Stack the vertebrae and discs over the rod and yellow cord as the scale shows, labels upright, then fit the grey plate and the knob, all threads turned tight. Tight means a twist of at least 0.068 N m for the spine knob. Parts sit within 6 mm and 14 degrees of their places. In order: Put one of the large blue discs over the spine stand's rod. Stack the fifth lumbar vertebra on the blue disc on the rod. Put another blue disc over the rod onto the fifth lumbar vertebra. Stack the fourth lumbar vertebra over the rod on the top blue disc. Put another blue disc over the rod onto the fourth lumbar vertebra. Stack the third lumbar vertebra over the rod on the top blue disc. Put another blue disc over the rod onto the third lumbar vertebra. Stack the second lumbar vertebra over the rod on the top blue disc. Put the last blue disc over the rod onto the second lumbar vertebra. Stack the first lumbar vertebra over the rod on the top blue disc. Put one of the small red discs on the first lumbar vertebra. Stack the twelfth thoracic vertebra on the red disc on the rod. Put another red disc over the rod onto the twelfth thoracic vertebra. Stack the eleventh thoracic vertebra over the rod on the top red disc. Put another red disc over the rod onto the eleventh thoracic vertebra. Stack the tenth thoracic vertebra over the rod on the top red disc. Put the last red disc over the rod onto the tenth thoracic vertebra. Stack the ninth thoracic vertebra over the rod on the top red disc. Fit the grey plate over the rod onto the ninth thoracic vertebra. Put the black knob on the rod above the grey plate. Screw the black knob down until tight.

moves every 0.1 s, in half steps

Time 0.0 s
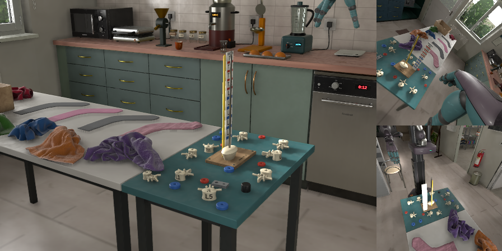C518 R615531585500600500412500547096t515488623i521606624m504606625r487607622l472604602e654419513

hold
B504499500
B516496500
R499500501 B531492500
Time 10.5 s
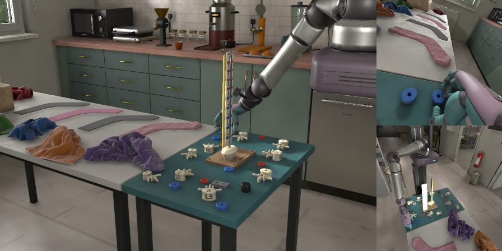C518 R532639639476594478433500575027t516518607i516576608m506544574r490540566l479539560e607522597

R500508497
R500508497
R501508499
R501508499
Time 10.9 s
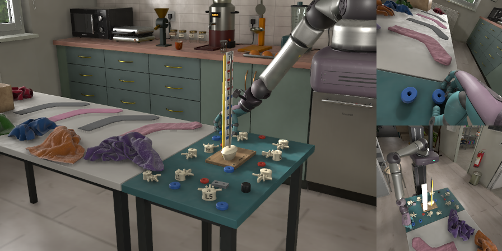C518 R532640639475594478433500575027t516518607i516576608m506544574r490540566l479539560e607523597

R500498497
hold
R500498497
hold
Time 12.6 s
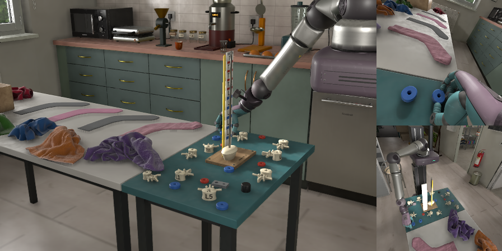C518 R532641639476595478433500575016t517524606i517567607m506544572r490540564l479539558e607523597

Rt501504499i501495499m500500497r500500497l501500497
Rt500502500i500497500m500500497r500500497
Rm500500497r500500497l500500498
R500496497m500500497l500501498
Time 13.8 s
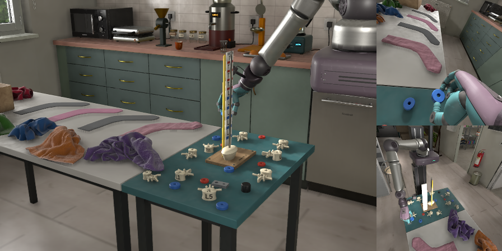C518 R534617638479595478444507583016t518525607i517567608m506544566r490541559l479540553e605500597

R526356476493534485500t500504498i501494497r499501498
R531358468496536487500i501493497m500500498r500501498l500501498
R532358461497536489500t500505498m500500498
R533360451497536492500i501492497
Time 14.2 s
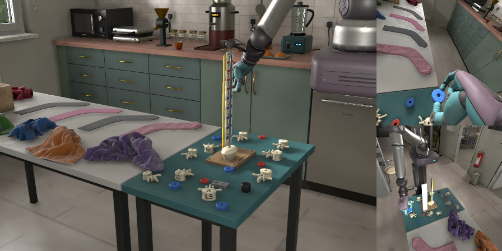C518 R539595634482596479462513592016t518525607i517567608m506545563r490542557l478542552e596472587

R533362443498536493500t500506498r500501499
R531368433503536494500
R529374425504534496500
R524386418506532497500
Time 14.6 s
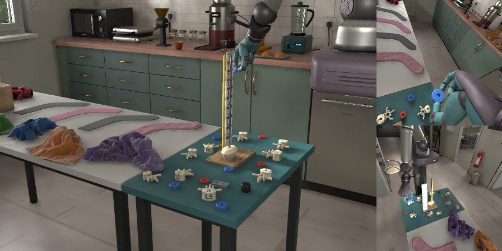C518 R544573623481597484482512598016t518525607i517567608m506545563r490543556l478542551e586449566

R517400419506530500500
R512418422507526501500
R507432429507522501500
R503446436506520503500
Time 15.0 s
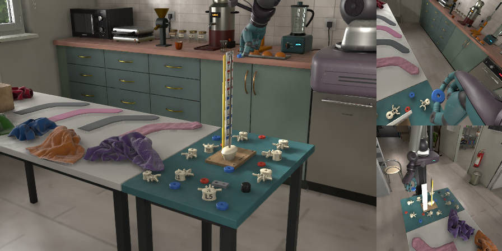C518 R546561613479597490495509600016t518525607i517567608m506545563r490543556l478542551e578437543

R501454442504516501500
R496462446504516501500
R496466449504514501500t500505498i501493498
R494468449506514503500t500504498i501494498
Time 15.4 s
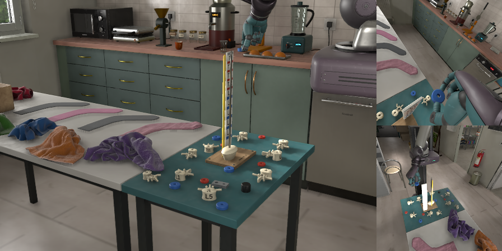C518 R545554603477597496506506600016t518525607i517567608m506545563r490543556l478542551e569435524

R494470449506514503500t500502499i501496499
R492472448506516503500m500500501r500500501
R489474445506516503500m500500502l500500501
R483474439504518504500r500499502
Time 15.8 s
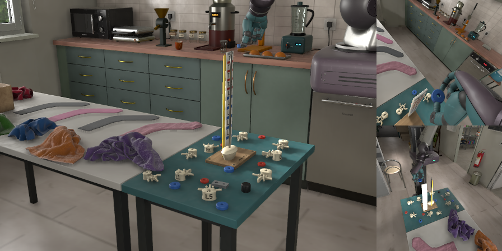C518 R543549594476597501514503599016t518525607i518567608m506545564r490543557l478542552e562438505

R479474432506520506500m500500502l500499501
R472476425506522506500l501499501
R465480416507524507500
R462486416506524508500i500496498
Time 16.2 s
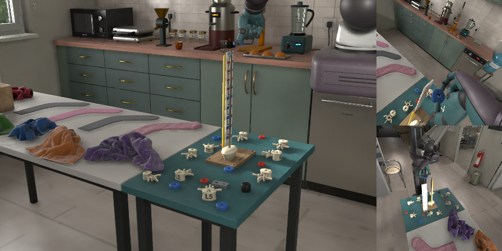C518 R538546582473596507527500596016t518525607i518567608m506545566r490542558l479541553e553451478

R462498424504522510500
R469506442503518508500t499503498i500495498m500500499
R481514465500512506500t500502498i501496498r500501499l500501499
R491512483500508503500
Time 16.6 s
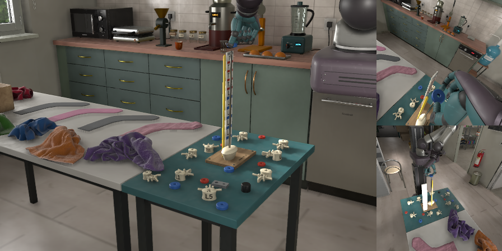C518 R533547573470595512536500593016t518525607i517567608m506545565r490542558l479541552e552468458

R498510493t500501499l500501500
Rt499501499m500500501r500500501l500500501
hold
hold
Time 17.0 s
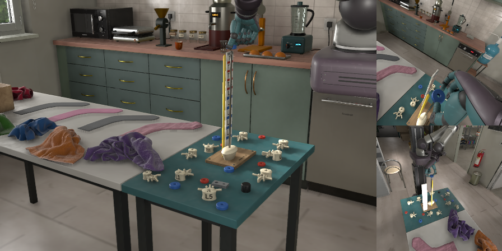C518 R533548572470595512537500593016t517525606i517567608m506545565r490543558l478541553e551470457

hold
hold
R503500503
R504500504
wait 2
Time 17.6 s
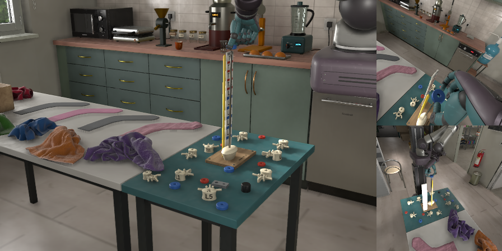C518 R533548572470595512537500593016t517525606i518567607m506545566r490542559l478541553e551470457

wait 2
R503500500
R501502499
R501504499
R501508499
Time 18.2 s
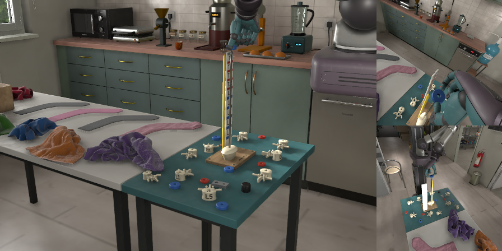C518 R533548572470595512537500593016t517525606i518567607m506545566r490542559l478541553e551470457

R503510500
R503512500
R503512500
R503510500
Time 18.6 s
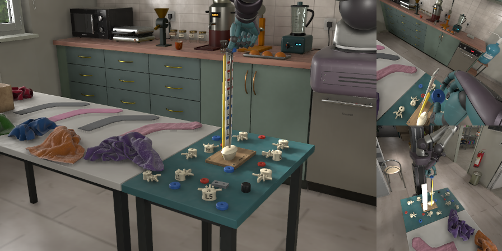C518 R533550572470595512537500593016t517525606i518567607m506545566r490542559l478541553e551470458

R504508501
hold
hold
hold
R503520500
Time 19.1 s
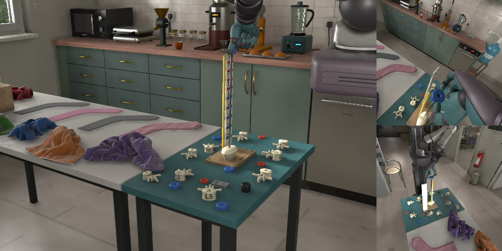C518 R533551572470595512537500593016t517525606i518567607m506545566r490542559l478541553e550470458

R503544500e482506516
R501574501e469504532
R503592503e463496550
R503594503
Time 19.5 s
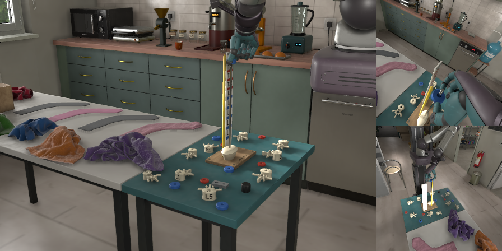C518 R533559572470595512537500593016t517525606i518567607m506545566r490542559l478541553e546470463

R501588501t500502499e464476577
R503580500t501503499i501495499m500500499r500500499l500500499e463494564
R504584499t501502499i500496499e452560518
R506604500e442638474
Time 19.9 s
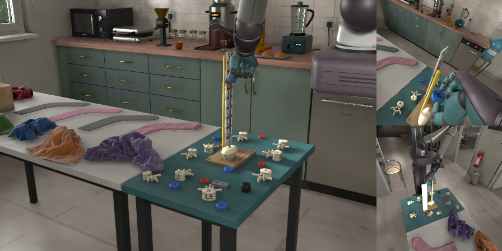C518 R533576572470595512537500593016t518525607i518567608m506545565r490542558l478541552e540470473

R503626500l501500500e444698449
R501640501m500500501e460716453
R503646503e478704465
R504648501t500503499i501494498m500500499
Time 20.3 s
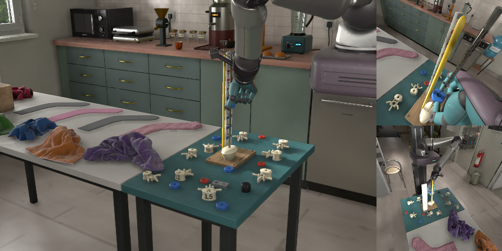C518 R533597572470595512537500593016t518525606i517567608m506545565r490542558l479541552e532503465

R504642501r499500499l500500499
R504626501m500500498
R504606501r500501498
R503580500t499502498i501495498
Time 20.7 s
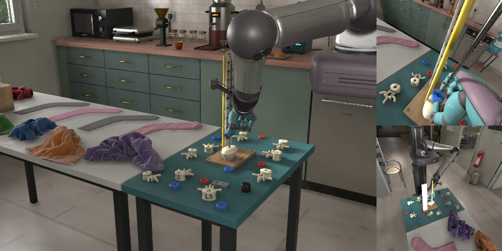C518 R533619572470595512537500593016t518525607i517567608m506545564r490542557l478541552e533526464

R503556500t499501499i500496499r500500501
R503536500m500500501l500500501
R503522500m500500502
R501514501
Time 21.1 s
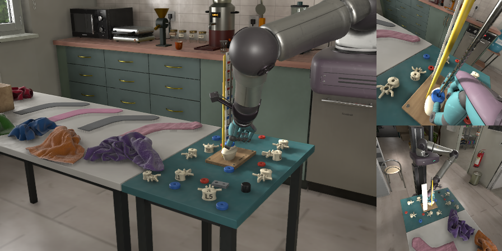C518 R533627572470595512537500593016t518525607i517567608m506545564r490542558l478541552e534533465

R501510501
hold
R503504500
hold
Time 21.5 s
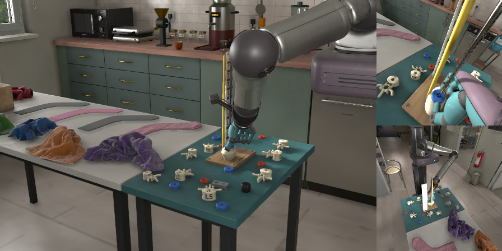C518 R533628572470595512537500593016t518525607i517567608m506545565r490542558l478541552e534534465

hold
hold
Ri501497499
Rt500501500i500499500
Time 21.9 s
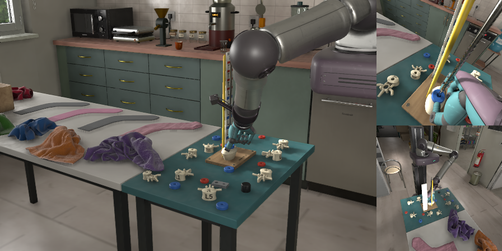C518 R533629572470595512537500593016t518525607i517567608m506545565r490542558l478541552e534534465

Rt500498500i500502500
R501498501t499496501i499504500
Rt499493500i499508499m500500501r500500501l500500501
Rt498493499i499508499m500499504r500499504l500500502
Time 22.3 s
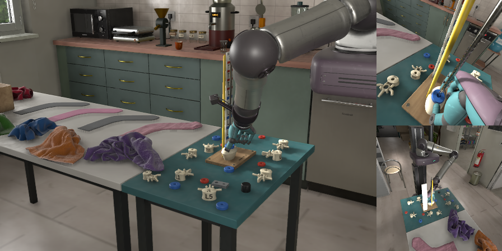C518 R533629572470595512537500593020t517522607i517570608m506545565r490542558l478541552e534534465

Rt499496499i499505499m500500506l501498505
Rt500499500i500501500m500500506r500500504
Rm500500505r500500502l500500503
R503498500r500500502l500500502
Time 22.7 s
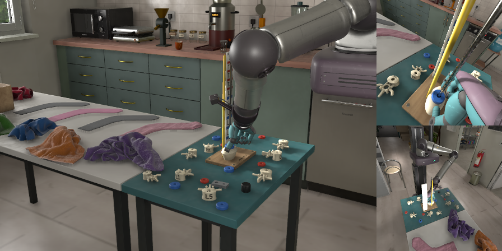C518 R533628572470595512537500593028t517518607i516576608m506544572r490542563l478540557e534534465

R506496500t500498500i500502500r500500502
R510494496497502500500t499498500
R515492487490508502500r500499501l501500501
R519488471477518503500r500499501
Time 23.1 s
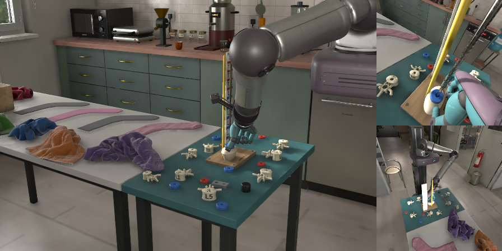C518 R534628572470595512538501593030t516516607i516578608m506544574r490542564l478540559e534532465

R521486456468528505500l501499501
R513484443463536506500r500499501
R506488433465542508500
R495492425469548509500
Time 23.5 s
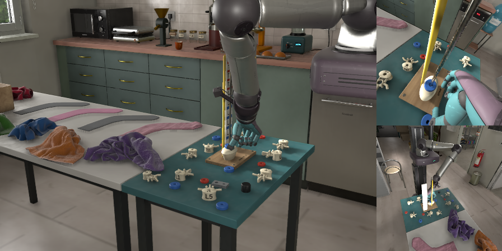C518 R536626562468595499555519582030t516516607i516578608m506544574r490540566l479539560e525510478

R485498418478552509500
R473504413485554507500
R463508409493554504500e504408648
R455510403501556499500e505452613
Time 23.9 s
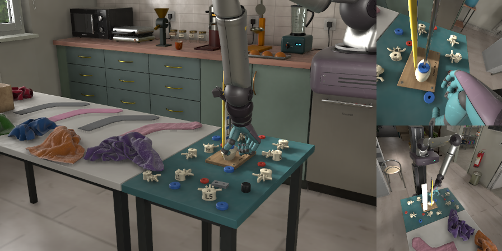C518 R533627549464593500575529560030t516516607i516578608m506544574r490540566l479539560e523488503

R449514395510558493500e500492569
R446516386514556486500e493522535
R444516382517554480500e487546513
R443514381518550476500e483564506
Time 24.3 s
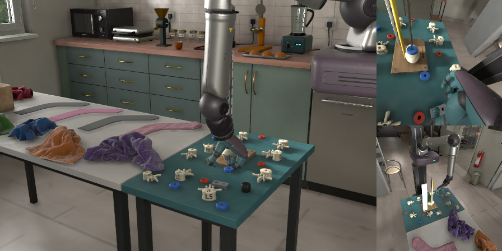C518 R525629534470594515590523538030t516516607i516578608m506544574r490540566l479539560e522488512

R444512382518544473500e482582507
R447508388515538473500e483590509
R456502402512530476500e487586507
R469500431510520484500e493562502
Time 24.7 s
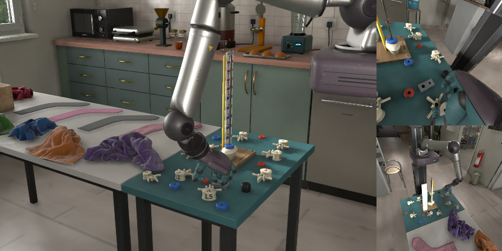C518 R515631513492595531599504514030t516516607i516578608m506544574r490540566l479539560e520502513

R484500459e496540496
R494500483503504497500e499518496
Re500506497
hold
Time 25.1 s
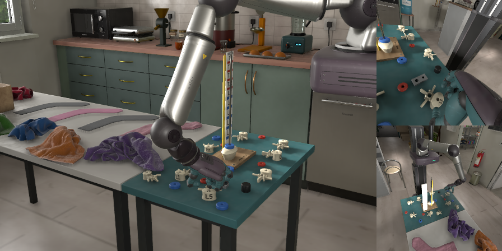C518 R513631508497594533600500509030t516516607i516578608m506544574r490540566l479539560e519507512

hold
hold
R504508501
R507518501
R507526501
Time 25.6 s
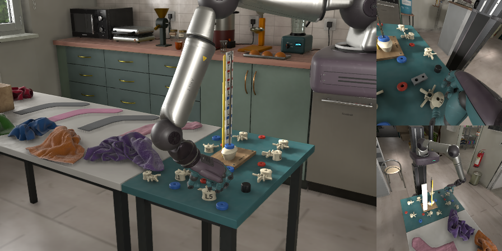C518 R513632508497594533600500509030t516516607i516578608m506544574r490540566l479539560e519508512

R506528503t501504499i501495500
R504524501t501505499
R504518501i500495500
R503510500t500504500i500495500
